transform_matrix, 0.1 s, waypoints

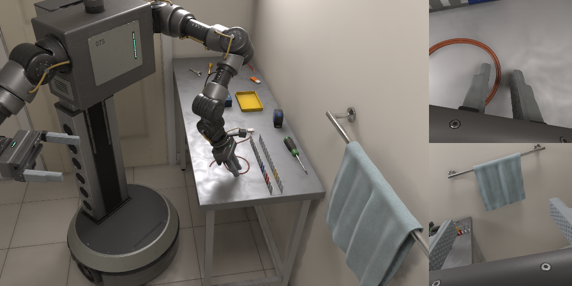R 464 -443 1192, 81 58 -7, 58 -81 -1, 110. L 573 113 819, 47 18 -86, 37 -93 0, 25. Camera 1087 -760 1742, -45 64 -62, 80 60 3
right matrix: 0.065 0.582 0.811 0.464 0.029 -0.813 0.581 -0.443 0.997 -0.014 -0.070 1.192; gripper: 0.110
left matrix: 0.804 0.365 0.469 0.573 0.317 -0.931 0.181 0.113 0.502 0.003 -0.865 0.819; gripper: 0.025

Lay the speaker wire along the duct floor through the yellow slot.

right matrix: 0.065 0.584 0.809 0.463 0.029 -0.812 0.584 -0.443 0.997 -0.014 -0.070 1.192
left matrix: 0.809 0.366 0.461 0.573 0.316 -0.931 0.183 0.114 0.496 -0.002 -0.868 0.813; gripper: 0.026
